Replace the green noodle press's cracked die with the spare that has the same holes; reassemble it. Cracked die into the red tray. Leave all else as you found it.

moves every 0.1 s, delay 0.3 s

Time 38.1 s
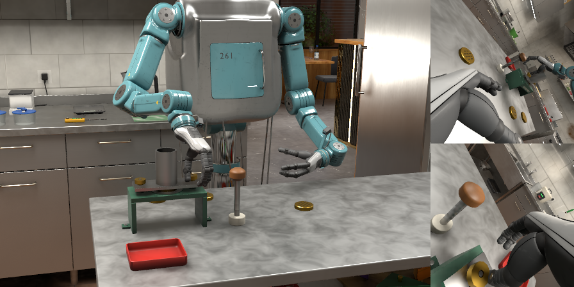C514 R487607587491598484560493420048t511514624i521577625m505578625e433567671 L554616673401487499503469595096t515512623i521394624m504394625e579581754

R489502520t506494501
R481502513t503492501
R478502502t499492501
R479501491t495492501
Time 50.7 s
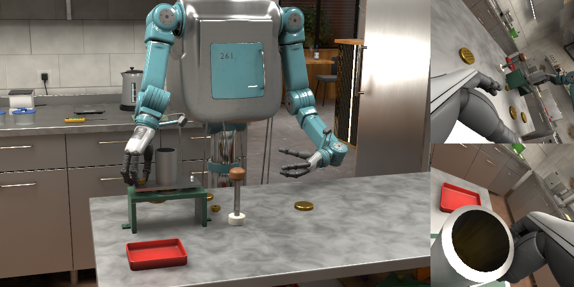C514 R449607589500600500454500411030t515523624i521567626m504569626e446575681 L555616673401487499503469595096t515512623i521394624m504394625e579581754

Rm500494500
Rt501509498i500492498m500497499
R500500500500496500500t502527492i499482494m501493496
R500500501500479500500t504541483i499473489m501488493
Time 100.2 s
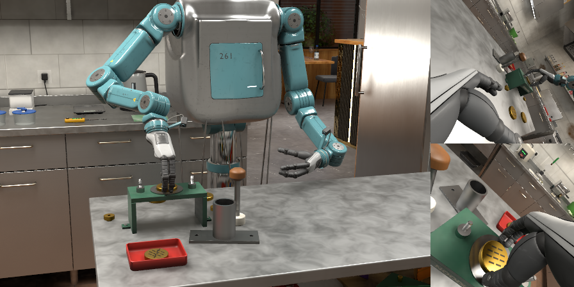C514 R467612593500600500525500403060t514509625i521584626m504583625e412556671 L554616672401487499503469595096t515512623i521394624m504394625e578582753

Ri500499500
hold
hold
R509488498495493499500t500494500i500506500m500506500
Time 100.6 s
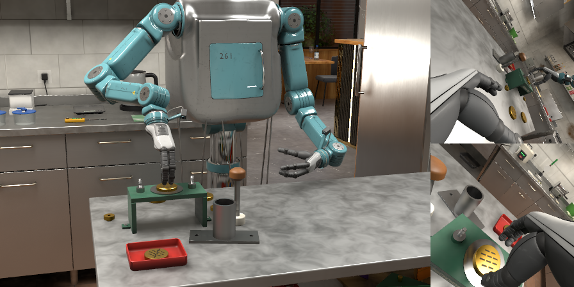C514 R467606593500600500525500403063t515508625i521586626m504586625e411554671 L554616672401487499503469595096t515512623i521394624m504394625e578582753

R519478495489486498500t500492500i500508500m500508500
R531477491486482499500
R541482488485480501500
R548488485486480503500
R549493483488481506500
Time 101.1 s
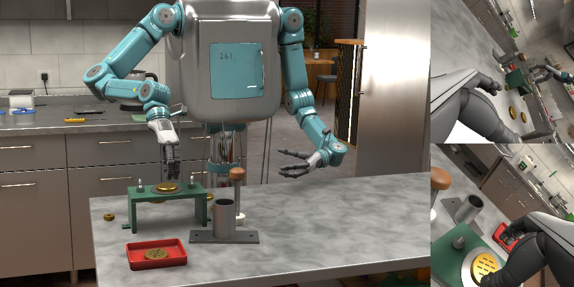C514 R470601592501600493534493406072t515504625i521591626m504590625e410553670 L554616672401487499503469595096t515512623i521394624m504394625e578582753

R549499481492482509500
R547505479496482512500
R541517478499483515500
R533526479501484516500
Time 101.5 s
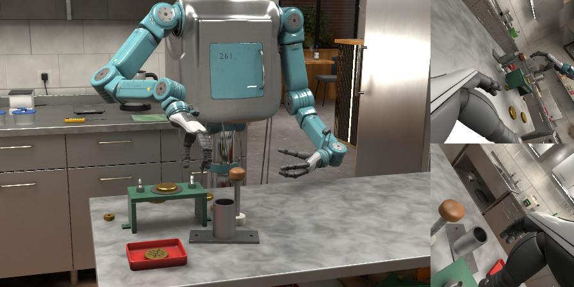C514 R489596585502597474560478423079t515500625i521594626m504594625e419555664 L554616672401487499503469595096t515512623i521394624m504394625e578582753

R519527484502487513500
R506523489502491510500
R499514495502495506500
R499505498
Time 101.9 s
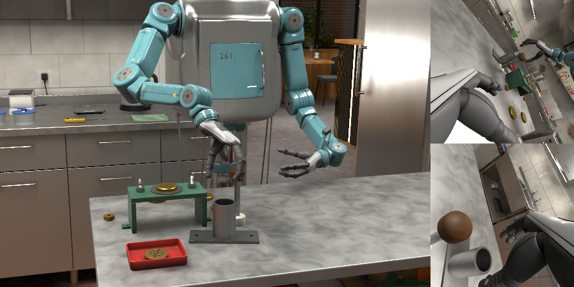C514 R506602576489595471580491441079t515500625i521594626m504594625e439553653 L554616672401487499503469595096t515512623i521394624m504394625e578582753

hold
hold
R498512497t500502500i500498500m500497500
R495523494499500499500t500504500i500496500m500495500
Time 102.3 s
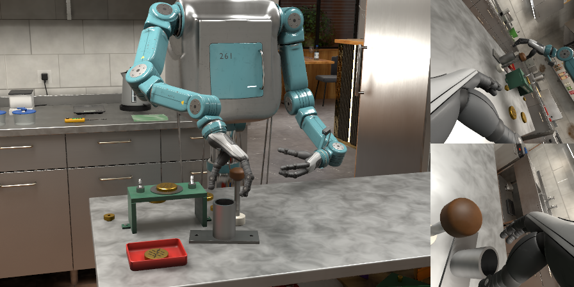C514 R507608573482594472586501448079t515500625i521594626m504594625e447550650 L554616672401487499503469595096t515512623i521394624m504394625e578582753

R495526494i500496500
R495523494499501500500t500504500i500496500m500495500
R497518495t500504500i500496500m500495500
R497513496t500504500i500496500m500495500
